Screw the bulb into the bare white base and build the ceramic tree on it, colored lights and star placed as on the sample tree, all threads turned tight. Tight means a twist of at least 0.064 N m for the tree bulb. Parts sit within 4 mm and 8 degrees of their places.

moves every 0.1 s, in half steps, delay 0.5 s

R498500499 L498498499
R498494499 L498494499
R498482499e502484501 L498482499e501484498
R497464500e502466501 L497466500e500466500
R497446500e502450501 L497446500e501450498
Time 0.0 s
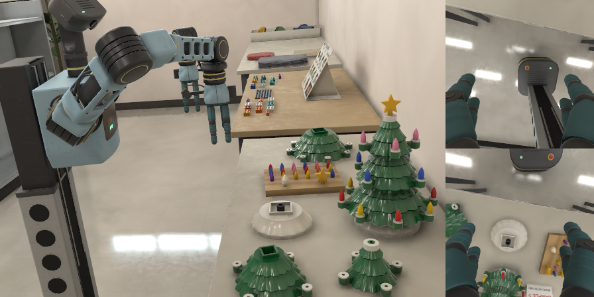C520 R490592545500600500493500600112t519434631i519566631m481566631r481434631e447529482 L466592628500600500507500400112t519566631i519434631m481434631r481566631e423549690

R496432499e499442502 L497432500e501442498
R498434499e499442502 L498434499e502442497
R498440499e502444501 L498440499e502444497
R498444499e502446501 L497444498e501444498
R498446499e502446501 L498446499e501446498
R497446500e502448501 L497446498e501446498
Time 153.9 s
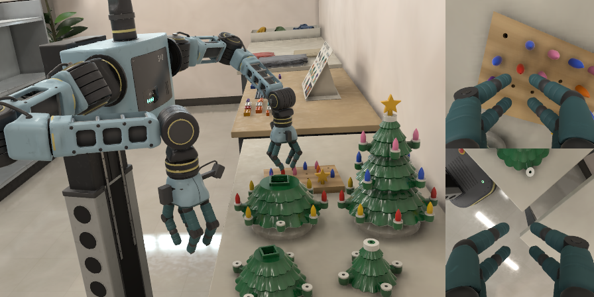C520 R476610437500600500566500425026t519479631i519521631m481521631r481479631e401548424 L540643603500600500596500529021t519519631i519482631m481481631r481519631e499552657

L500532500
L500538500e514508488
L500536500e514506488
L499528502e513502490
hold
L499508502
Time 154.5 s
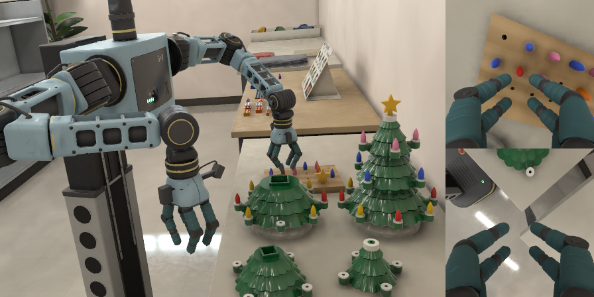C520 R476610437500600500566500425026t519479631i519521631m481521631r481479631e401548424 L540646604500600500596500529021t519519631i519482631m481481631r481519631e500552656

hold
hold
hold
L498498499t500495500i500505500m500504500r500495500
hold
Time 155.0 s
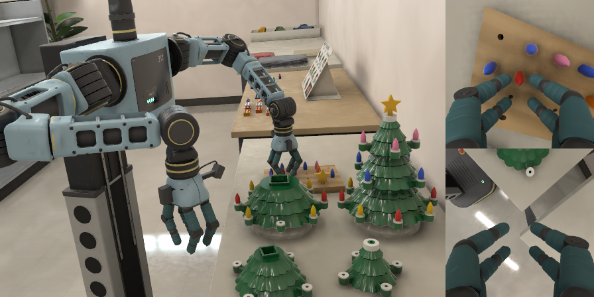C520 R476610437500600500566500425026t519479631i519521631m481521631r481479631e401548424 L540651604500600500596500529021t519519631i519482631m481481631r481519631e502553655

Lt500495500i500505500m500504500r500495500
Lt500495500i500505500m500504500r500495500
Lm500504500
L497498500t500499500i500501500m500502500r500499500
L497490500t500496498i500507497m500504498r500495498
L497478500t500492496i500513494m500509496r500490495
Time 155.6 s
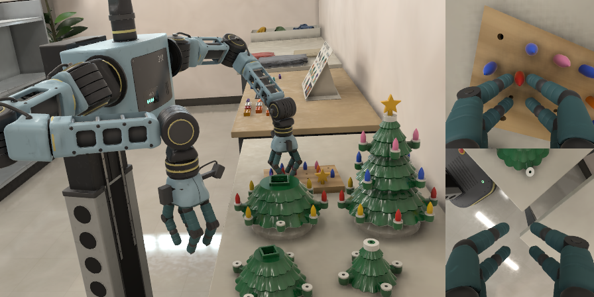C520 R476610437500600500566500425026t519479631i519521631m481521631r481479631e401548424 L540651604500600500596500529014t519515631i519485631m481484631r481515631e502553654

L500466500t500490496i500516493m500512495r500487494
L500460500t500491496
L499468502t500490496i500516493
L499480502
hold
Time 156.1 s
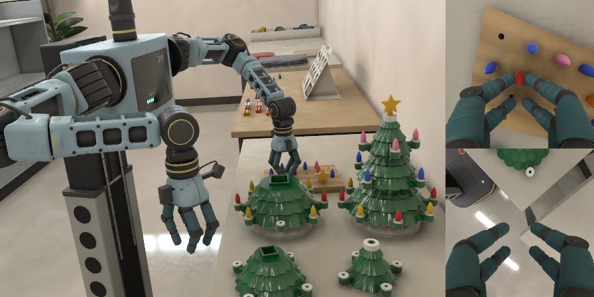C520 R476610437500600500566500425026t519479631i519521631m481521631r481479631e401548424 L540650603500600500596500529010t519513631i519487631m481489630r481510630e502553655

hold
hold
L496484479t500492497i500514494m500505498r500494498
L491468456t500494498i500511496m500503499r500497499
L487452422500504500500t500495498i500510496m500501499r500499499
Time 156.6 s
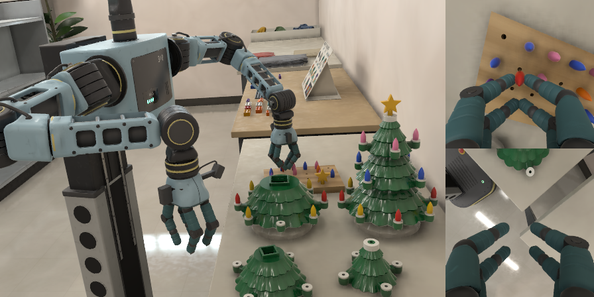C520 R476610437500600500566500425026t519479631i519521631m481521631r481479631e401548424 L540645604500600500596500529008t519512631i519488631m481493628r481505628e500551656

L483442397500506500500t500496499i500508497m500501500r500499500
L481438377500506500500i500507497m500499500r500501500
L478436370500506500500t500496499i500507498
L478436367500506500500t500496499i500506498m500499501e568488421
L478436367498508499500r500501501e566484414
L480436369498508499500t500497499i500506498m500499501
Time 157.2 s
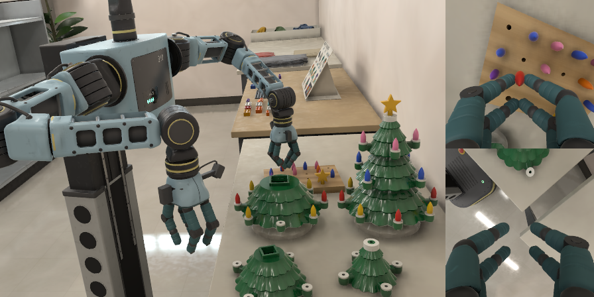C520 R476610437500600500566500425026t519479631i519521631m481521631r481479631e401548424 L539641598500600500596500529009t519512631i519487631m481492629r481506629e502551655

L477436369497508500500r500501501
L477436369499508502500m500499500
L478436367i500505498
L478444365500506500500
L476454363498508499500r500501500e530486372
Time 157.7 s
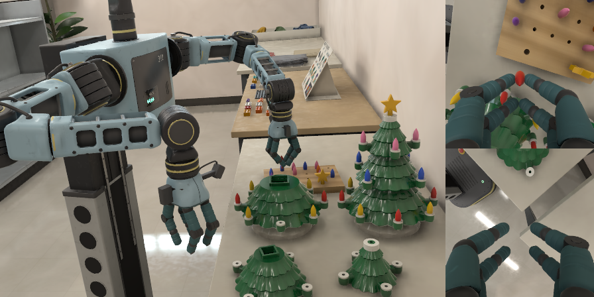C520 R476610437500600500566500425026t519479631i519521631m481521631r481479631e401548424 L536628573500600501597500525009t519513631i519487631m481491630r481507629e514550642

L476470361497508500500e520488365
L477482359497508500500e509496363
L477506362497508500500
L478530367498508499500
L480562384
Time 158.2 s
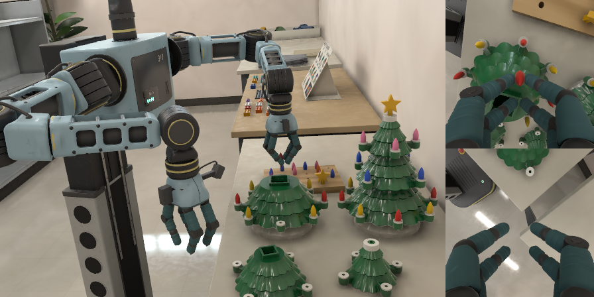C520 R476610437500600500566500425026t519479631i519521631m481521631r481479631e401548424 L532616546500600501598500520010t519513631i519487631m481490630r481508630e524547621

L483588401497506498500
L487596422
L491590440
L493566460497502498500
L495544476
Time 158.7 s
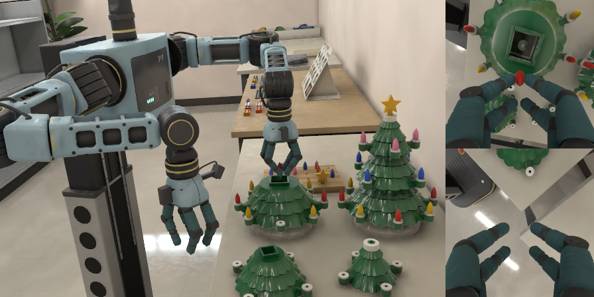C520 R476610437500600500566500425026t519479631i519521631m481521631r481479631e400548424 L528614518499600501599500515010t519513631i519487631m481490630r481509630e527547593

hold
hold
hold
L500502503
hold
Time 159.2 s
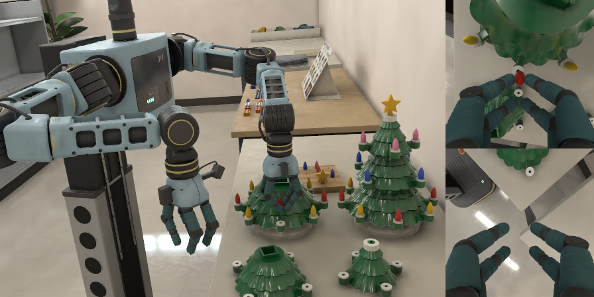C520 R476610437500600500566500425026t519479631i519521631m481521631r481479631e401548424 L526630502499600501599500512010t519513631i519487631m481490630r481509630e521556576

hold
hold
hold
L499498504
hold
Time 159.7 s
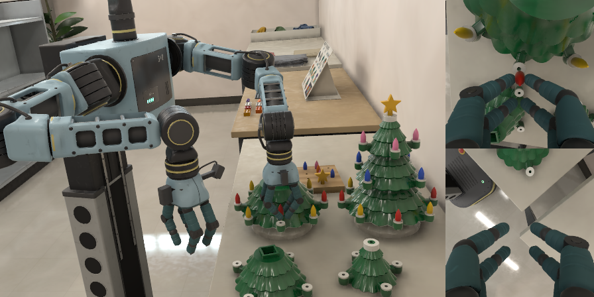C520 R476610437500600500566500425026t519479631i519521631m481521631r481479631e401548424 L525633500500600500599500512010t519513631i519487631m481490630r481509630e520558574

L499498504
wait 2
L498504503t500494497i500510496m500504498r500496498
L498510503t500491496i500514494m500509496r500491496
L498516503t500490496i500516493m500510495r500490495
L498518503
L498520503m500507497
L498520503
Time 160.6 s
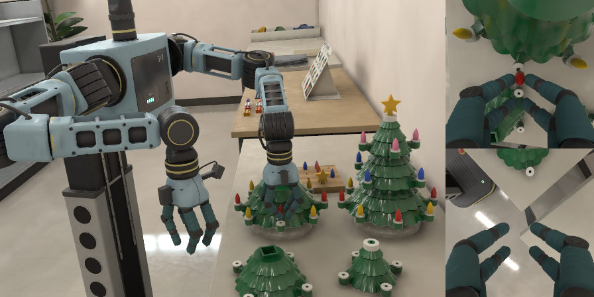C520 R476610437500600500566500425026t519479631i519521631m481521631r481479631e401548424 L526633500500600500599500512010t519513631i519487631m481490630r481509630e520558574

L498520503
L499516502
hold
hold
hold
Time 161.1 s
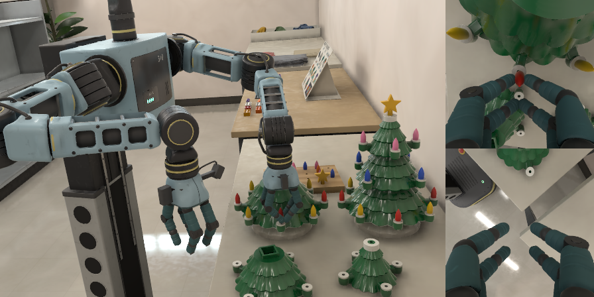C520 R476610437500600500566500425026t519479631i519521631m481521631r481479631e401548424 L525637500500600500599500512008t519512631i519488631m481493628r481505628e519559574

R505516524500482500500t500494500i500505500m500505500r500495500 L499500504500502500500t500493498i500512496m500505498r500495498
R510536546500462500500 Lt500498499i500504498m500502499r500498499
R518564569500442500500m500505500 Lt500501500i500499500m500499500r500501500
R521584581500432500500 L499500502t500503500i500497500m500497500r500503500
R517586576500438500500r500499500 L499492502500502500500t500505500i500495500m500495500r500505500
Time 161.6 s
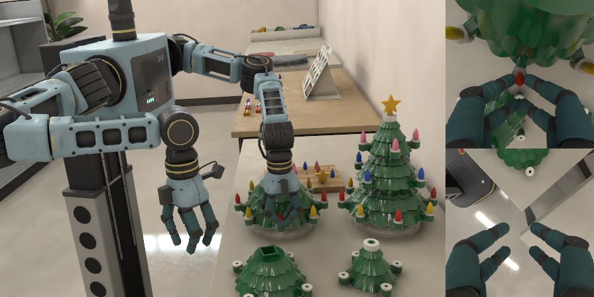C520 R476610437500600500566500425026t519479631i519521631m481521631r481479631e401548424 L525639500500600500599500512008t519512631i519488631m481493628r481505628e519561573

R513576563501450498500e564500491 L494482501500510500500t500514500i500486500m500485502r500516502
R506550542501468498500e541506496 L488470499500530500500t500511500i500488500m500485502r500517502e502496501
R502526524 L480462497500554500500i500492500m500487502r500514502e504476501
L472464497500580500500r500508501e503476500
L467470497500600500500e502476497
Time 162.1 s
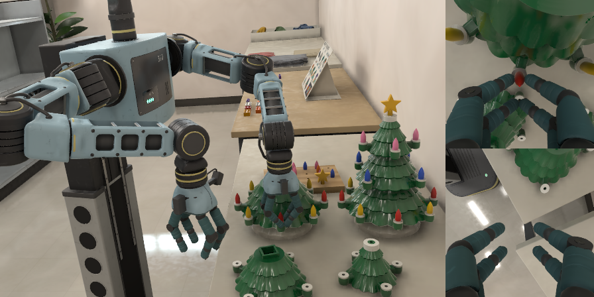C520 R479621447500600499585500448037t519473631i519526631m481526631r481474631e408546423 L525639500500600500599500511013t519514631i519485631m481491628r481507628e519561573

L464478500500612500500
L463484502500618500500m500499500
L464490505500620500500r500501500
L465492506500620500500
L468494509500620500500
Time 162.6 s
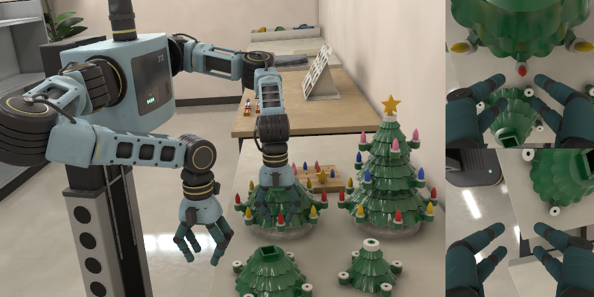C520 R480629453500600500593500464037t519473631i519526631m481527631r481474631e416546421 L522634500500600500598500480036t519526631i519474631m481475631r481525631e520558574

L473494509500620500500
L474496511500620500500
L479496511502620501500
L481494511502618501500
L484494511500620500500
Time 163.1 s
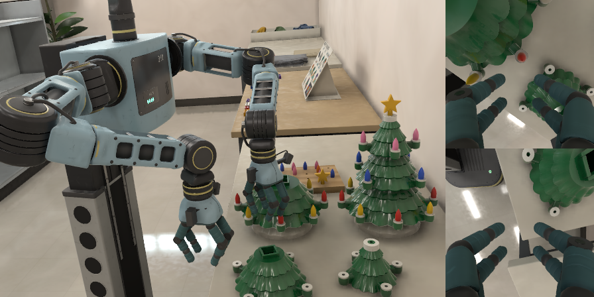C520 R480629453500600500593500464037t519473631i519526631m481527631r481474631e416546421 L516631500501600500553500415036t519526631i519474631m481474631r481526631e520555574

L487494510500620500500
L491494508500620500500
L494496505500620500500
L495496504500620500500
L497496500500620500500
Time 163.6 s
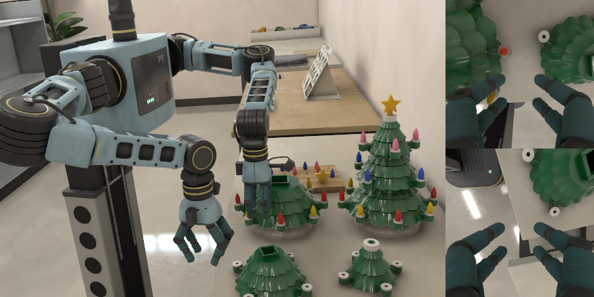C520 R480629453500600500593500464037t519473631i519526631m481527631r481474631e416546421 L511630501500600500474500403036t519526631i519474631m481474631r481526631e521554574

L497496498500618500500
L498496496500614500500
L498496493500608500500
L499498494500588500500
L498498496500564500500
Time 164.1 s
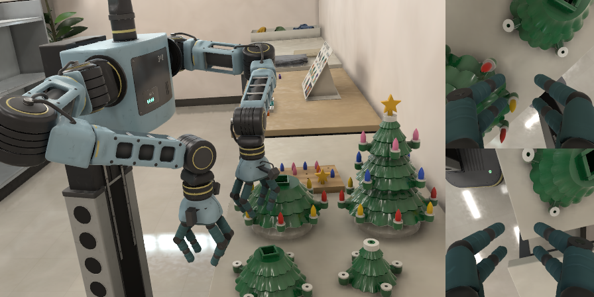C520 R480629453500600500593500464037t519473631i519526631m481527631r481474631e416546421 L510629502500600500411500454036t519526631i519474631m481474631r481526631e521553575

L498498499500538500500
hold
hold
L499500502
hold
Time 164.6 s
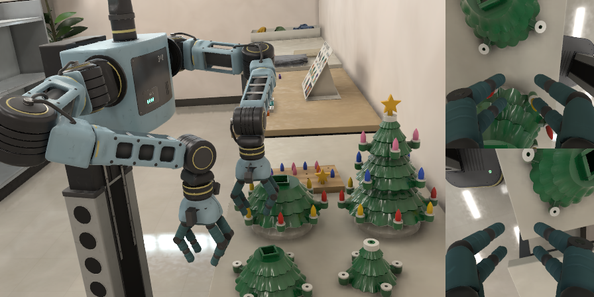C520 R480629453500600500593500464037t519473631i519526631m481527631r481474631e416546421 L510629501500600500403500524036t519526631i519474631m481474631r481526631e521552574

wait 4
R499498504
hold
hold
hold
B501500500
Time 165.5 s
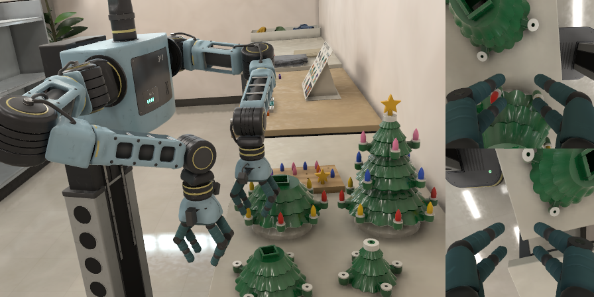C520 R480629453500600500593500464037t519473631i519526631m481527631r481474631e416546421 L509629500500600500406500535036t519526631i519474631m481474631r481526631e520552573

B508499500
B520497500
B532494501
B539493501
B539493501
B532495500
B520497500
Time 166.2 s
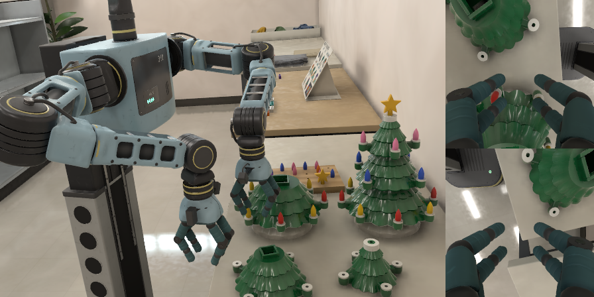C520 R481629453500600500593499464037t519473631i519526631m481527631r481474631e418546421 L510629500500600500406500535036t519526631i519474631m481474631r481526631e521552572

hold
hold
hold
hold
hold
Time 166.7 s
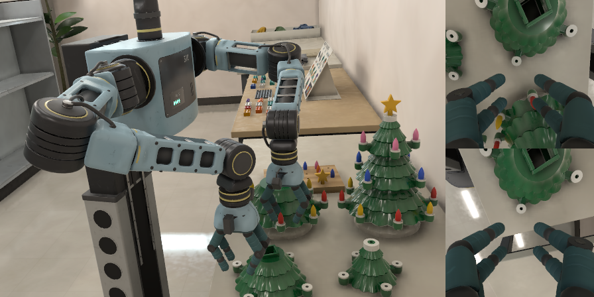C520 R499630443500600500593500464037t519473631i519526631m481527631r481474631e434546412 L528630490499600500406499535036t519526631i519474631m481474631r481526631e538552564

hold
hold
hold
hold
hold
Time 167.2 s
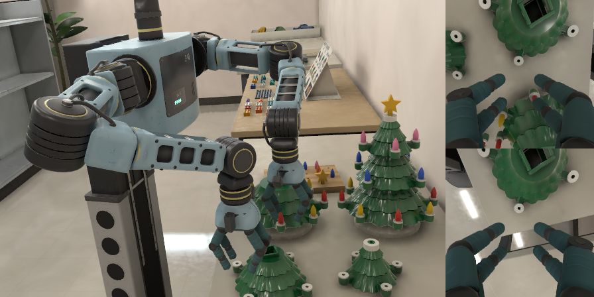C520 R499629444500600500593499464037t519473631i519526631m481527631r481474631e436546411 L528629491500600500406500535036t519526631i519474631m481474631r481526631e539552563

hold
R499520502 L499520502
R497540500 L499542502
R497568500 L497568500
R497584500 L497586500
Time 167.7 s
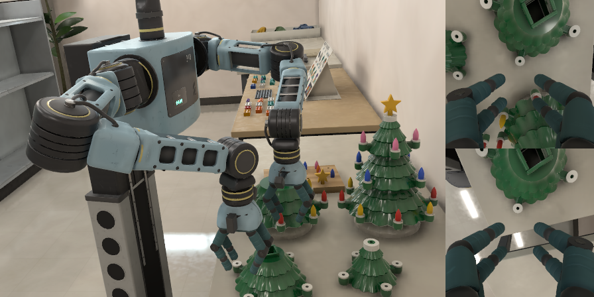C520 R499629444500600500593500464037t519473631i519526631m481527631r481474631e436546411 L529629490500600500406500535036t519526631i519474631m481474631r481526631e539552563

R497584500 L497582500
R497568500 L499568502
R498542503 L498542503
R498522503 L498522503
L498508503
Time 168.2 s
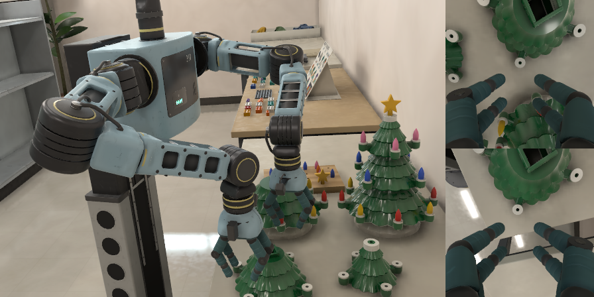C520 R499634443500600500593500464037t519473631i519526631m481527631r481474631e438547411 L529634490500600500406500535036t519526631i519474631m481474631r481526631e539555562

hold
hold
hold
R495500506 L499508504
R494504511 L499520504
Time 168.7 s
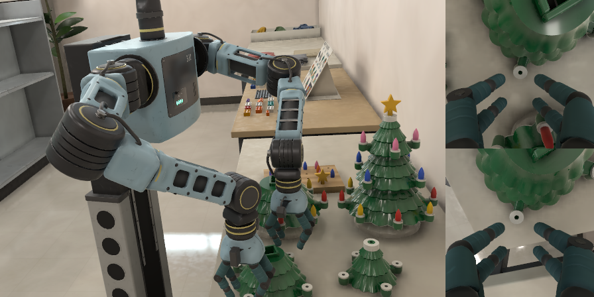C520 R499647443500600500593500464037t519473631i519526631m481527631r481474631e444550411 L529647490500600500406500535036t519526631i519474631m481474631r481526631e536562560

R494514511 L499536504
R496522509500498500500 L499546504
R498534506 L499542504
R499540504e515524504 L498534503
R498538503e512526504
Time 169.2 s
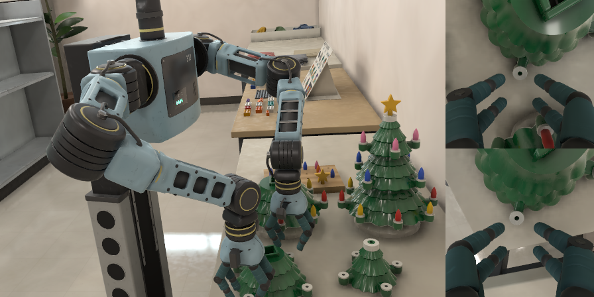C520 R499647443500600500593500464037t519473631i519526631m481527631r481474631e444550411 L529648490500600500406500535036t519526631i519474631m481474631r481526631e536562560

R498530503e505524504
L499502502
hold
R499502502
hold
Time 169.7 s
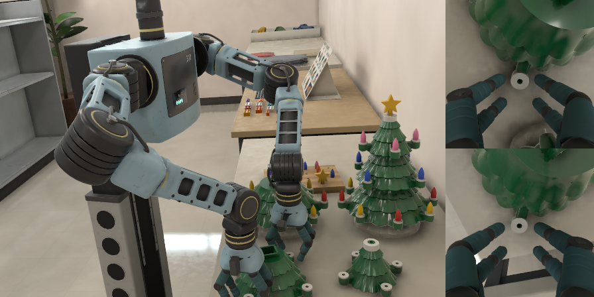C520 R499653444500600500594500465037t519473631i519526631m481527631r481474631e447552412 L529656490500600500406500535036t519526631i519474631m481474631r481526631e534566559

hold
hold
Rt500506500i500494500m500494500r500506500 Lt500494500i500507500m500505500r500495500
Rt500512500i500488500m500488500r500512500 Lt500488500i500513500m500512500r500489500
Rt500512500i500488500r500512500 Lt500488500r500489500
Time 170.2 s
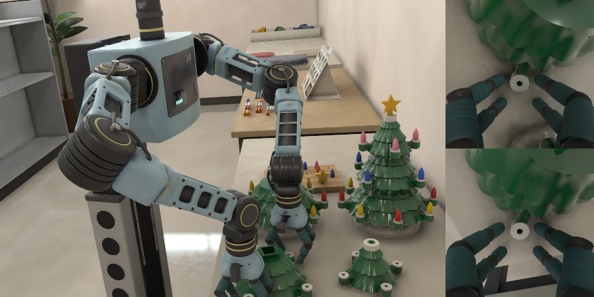C520 R499656444500600500594500465037t519473631i519526631m481527631r481474631e447555412 L528656490500600500406500535036t519526631i519474631m481474631r481526631e533567559

Rt500503499i500495499m500495499r500505499 Lt500497499i500506498m500505499r500495499
Rt500513494i500480491m500481491r500519491 Lt500488495i500521491m500519492r500481492
Rt500524487i500464478m500467480r500533479 Lt500477487i500536477m500532480r500467480
R500496503t500530483i500457469m500462472r500538472 L500496503t500470482i500543469m500538472r500462472
R499484504m500471478r500529477 L500486503m500528478r500471478
R499468504i500457469m500470478r500529478 L500470503t500470483i500543469m500529478r500471478
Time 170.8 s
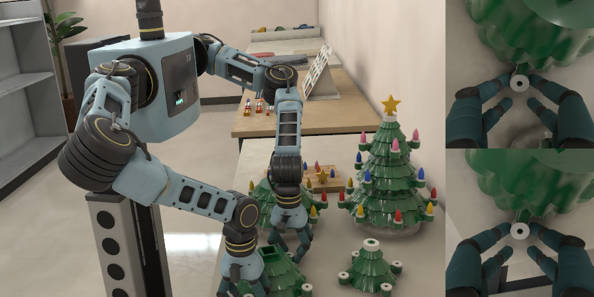C520 R499656444500600500594500465019t519483631i519518632m481517631r481484631e447555412 L528656490500600500406500535019t519517631i519482632m481484631r481517631e533567559

R498442506500500500500i500457468 L499442504i500543468
R498418509r500529477 L500418507500500500500
R499400514 L500398513
R500390520500502500500 L503388520500502500500
R500390536 L509388532
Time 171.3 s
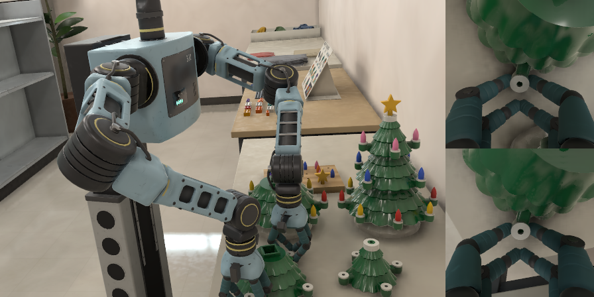C520 R499656444500600500594500465015t519485629i519516630m481505626r481496626e447555412 L529656490500600500406500535015t518515629i519484630m481495626r481505626e534567559

R503398552500504500500 L513396545500504500500
R507416576499508502500 L520414566500508500500
R510436596499510502500e563488500 L526434585502510501500
R513450611500510500500e591486506 L530448599502512501500
R513458618500512500500 L532458603502512501500
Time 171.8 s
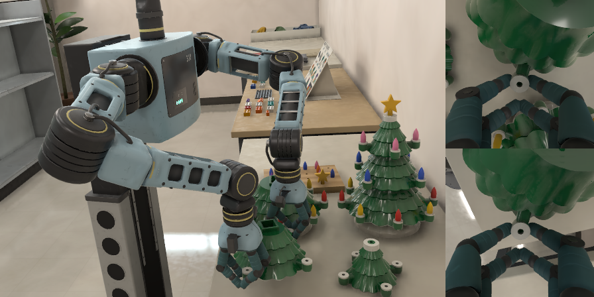C520 R499639446501600500593499464015t519485629i519516630m481505626r481495626e440551411 L529639492501600500407501536015t518515629i519484630m481495626r481505626e538558563

R512462620502512501500 L533462606502512501500
R510464621502512501500 L530464606502512501500
R512468623503512500500 L531466607502512501500
R512472625501512498500 L530472609502512501500
R514480627501512498500 L532480610500512500500
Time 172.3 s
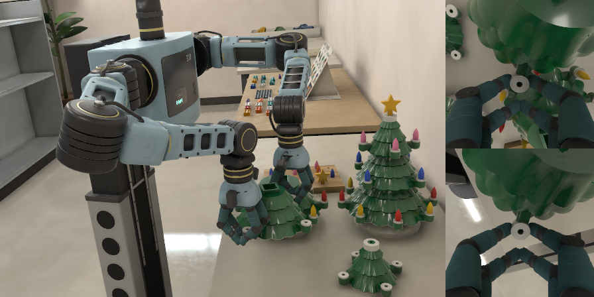C520 R501624462500600499591499458015t519485629i519516630m481505626r481495626e447548411 L534624506501600500409501542014t518515629i519484630m481495626r481505626e544548577

R513486628500512500500 L532488610500512500500
R513492628503512500500 L532494610502512501500e473486605
R512496625501512498500 L531498607502512501500e467494599
R511504611503510500500 L526504595502510501500e467500583
R507512593503508500500 L520510579502510501500e471502568
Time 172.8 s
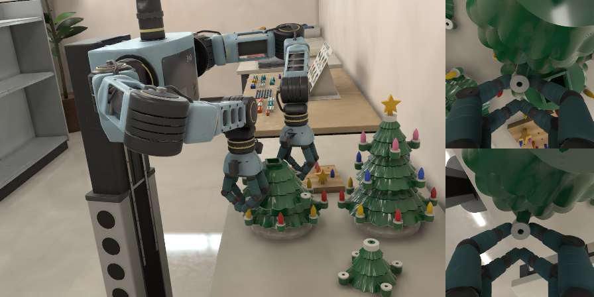C520 R504618486500600499587499450015t519485629i519516630m481505626r481495626e470547418 L540618527501600500413501550014t518515629i519484630m481495626r481505626e546543599

R504514564503506500500 L513514555
R502510540 L509510532
R498506519501502498500 L503508515i499543467m500529477
Rt499528485i501456467m500471477r500530477 L501502506501500498500
R499500502
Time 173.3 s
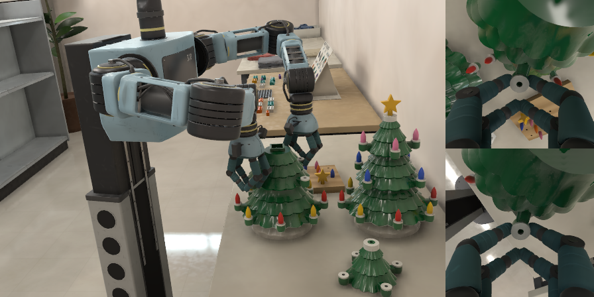C520 R507618510499600499582500443015t519485629i519516630m481505626r481495626e492549435 L547618547500600499418500557015t518515629i519484630m481495626r481505626e540541619

hold
L497498500i499543467
Li499543467
R496498499 Li499543467
R496504499 L497504498500500500500t501471484i499543467
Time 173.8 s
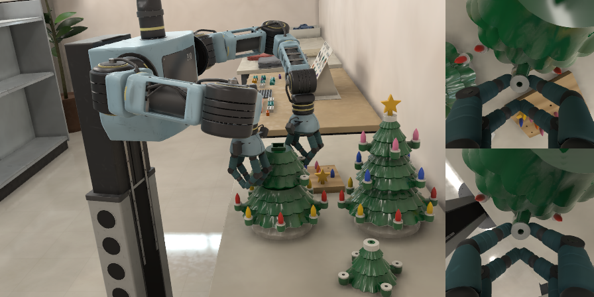C520 R507620517500600499580500441015t519485629i519516630m481505626r481495626e498551443 L548620553500600500419500559015t518515629i519484630m481495626r481505626e537542625

R493510500501500498500 L498510496500502500500i499543467
R494514501 L498514496i499543467
R496516499 L498516496i499543467
R496518499500500500500 L500516497i499543467
R496518499 L498516499i499543467
Li499543467
L497506500i498543467
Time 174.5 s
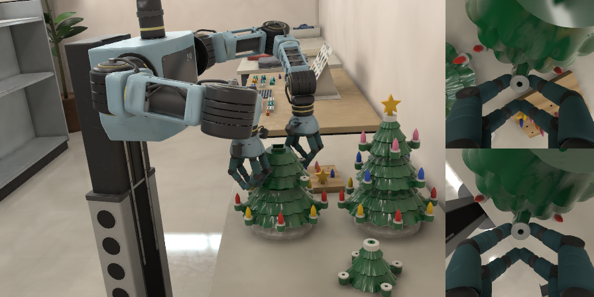C520 R507621517500600499580500440015t519485629i519516630m481505626r481495626e498551443 L548621553500600500420500560015t518515629i519484630m481495626r481505626e538542625

Li498543467
Li498543467
Li498543467
Li498543467
R497500500t500521490i501464478m500477484r500524484 Lt500477489i499535478m500523484r500477484
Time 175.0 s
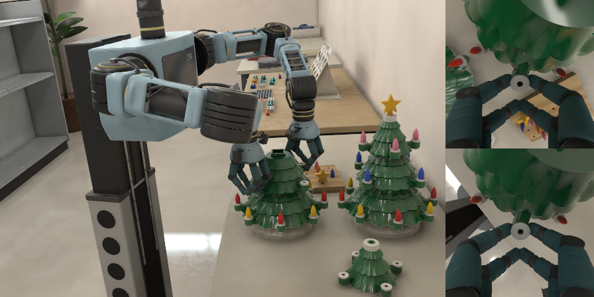C520 R507624517500600499580500440015t519485629i519516630m481505626r481495626e498553443 L548624553500600500420500560015t519516630i519485630m481495626r481505626e538544624

R497500500500500500500t500508498i500486495m500491496r500509496 L498500499500500500500t500492497i499513495m500508496r500491496
Rt500499500i500501500m500501500r500499500 Lt500501500i500499500m500499500r500501500
Rt500497500i500503500m500503500r500497500 Lt500503500i500497500m500497500r500503500
Rt500497500i500503500m500503500r500497500
hold
R498498499t500499500 L497498500
R498490499m500504501r500496501 L497490500
R498480499t500499500m500508502r500492502 L497478500
R499460494t500498501i500501500m500510503r500490503 L499458502500498500500
R501440486t500498501m500509503r500491503 L501442508500492500500
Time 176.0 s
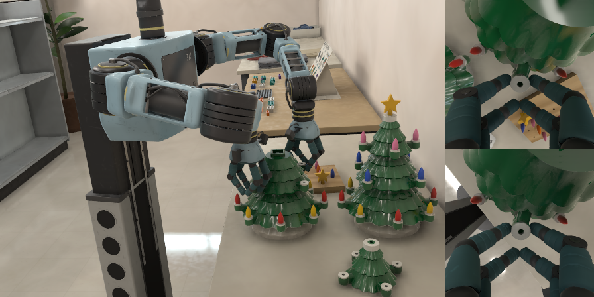C520 R507624517500600499580499439022t519482630i519520631m481508627r481492627e498553443 L548624553500600500420500560021t518519630i519482631m481492626r481508626e538544624

R507432455500502500500t500498501m500507502r500494502 L507444533500476500500t500498500
R514436423500504500500r500496501 L514460561502458501500t500499500i500499500m500494502r500506502
R519448393500506500500 L521486591500438500500t500501501m500491504r500509504
R522460376500508500500t500499500 L528508612502424501500t500502501i500498500m500490504r500510504
R519470366499508502500 L530528621502416501500t500502501m500492503r500508503
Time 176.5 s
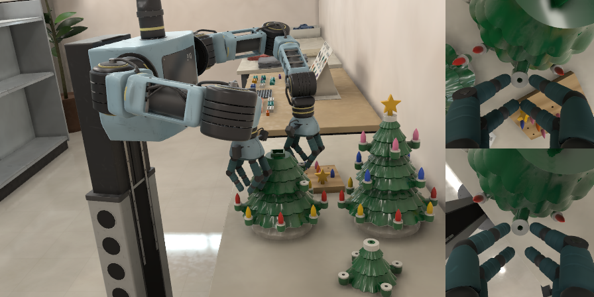C520 R507620517500600499580499440025t519480630i519521631m481516629r481484629e498552443 L549621553500600500420500560022t518519630i519481631m481492626r481508626e538543625

R516476361499508502500 L532538626502412501500t500502501
R508482358499508502500 L531546624501412498500m500496501r500503501
R499486356500510500500 L532552623501414498500
R488488355498510499500 L529558617503416500500
R478492357497510500500 L527560609503420500500
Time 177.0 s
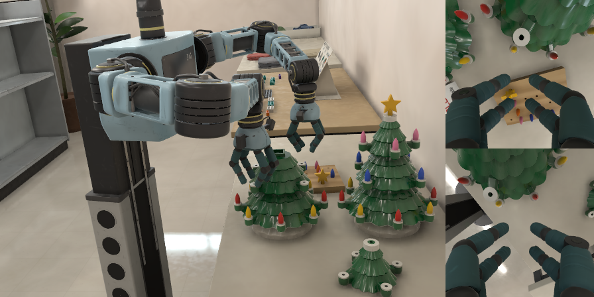C520 R511610500501600500578500437027t519478631i519521631m481521630r481479630e487546430 L553616568500600499404500529023t518519631i519480631m481484630r481517630e530542637

R467494359497510500500 L523556588503434500500r500501500
R458498360499508502500 L517550566501452498500
R450502364499508502500 L510534540501472498500
R444506366499508502500
R438510370497510500500
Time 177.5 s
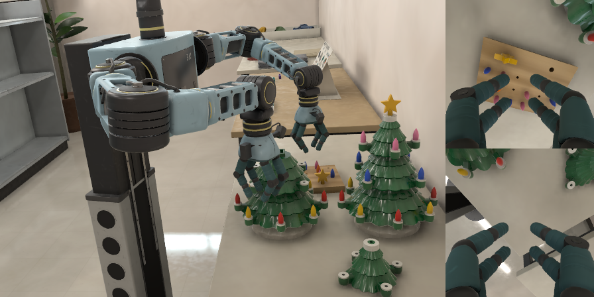C520 R512606472501600501574500433027t519478631i519521631m481521630r481479630e464544415 L559626592500600499405499470026t518521631i519479631m481479631r481520631e516546649

R435514377497510500500
R442522398
R454526422499506502500e438508515
R469520451e464508510
R484512475e485506506
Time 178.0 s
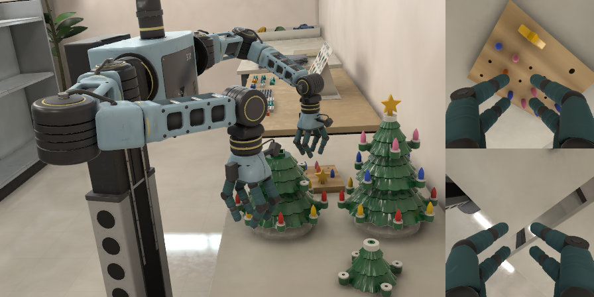C520 R504606445500600501570500428027t519478631i519521631m481521630r481479630e438545411 L562634602500600500416500446026t518521631i519479631m481479631r481521631e512547651

Re495502504
hold
hold
hold
hold
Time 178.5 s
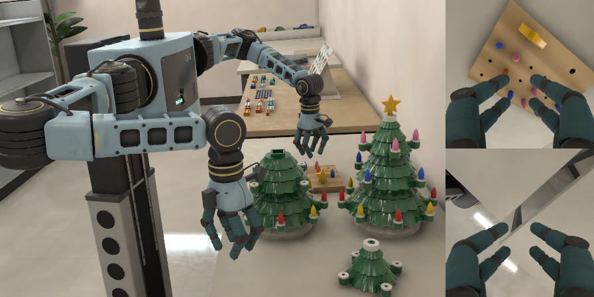C520 R495610428500600501567500425027t519478631i519521631m481521630r481479630e421546414 L562634602500600500416500446026t518521631i519479631m481479631r481521631e512548651

hold
L498500499
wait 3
B499500500
B490501500
B475504499
B462506498
L488494506 B456507497
